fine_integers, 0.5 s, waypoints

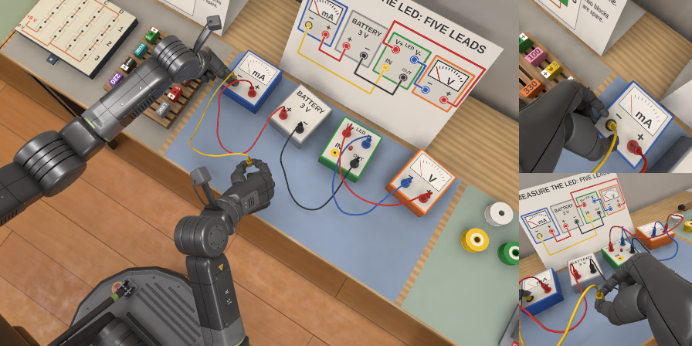R 568 -12 968, 44 55 -71, 79 -62 0, 0, tips 15 37 124, 16 57 125, 7 45 63, -10 43 56, -22 42 51. L 718 189 882, 31 -57 -76, -33 -82 47, 17, tips 14 -24 124, 15 -69 125, 7 -44 74, -10 -40 66, -22 -39 59. Base. Camera 390 -213 1873, 19 18 -96, 66 -75 -1
56810,-1200,96765,-23684,-11490,-9769,0,1545,3701,12412,1587,5724,12550,681,4466,6300,-1006,4319,5575,-2184,4163,5054,71790,18898,88178,24983,-3204,5387,1738,1445,-2415,12391,1487,-6936,12507,666,-4371,7405,-974,-4002,6588,-2171,-3942,5939,0,0,0

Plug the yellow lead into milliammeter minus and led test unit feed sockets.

63345,-4420,101326,-26400,-7541,-10836,0,2084,6914,10892,2188,2665,10944,672,4352,6418,-1036,4258,5600,-2132,4124,5121,66361,22015,94122,24813,-4401,5905,1774,1461,-2376,12396,1472,-6896,12503,661,-4383,7429,-978,-4000,6597,-2128,-3941,5874,9,4,-1
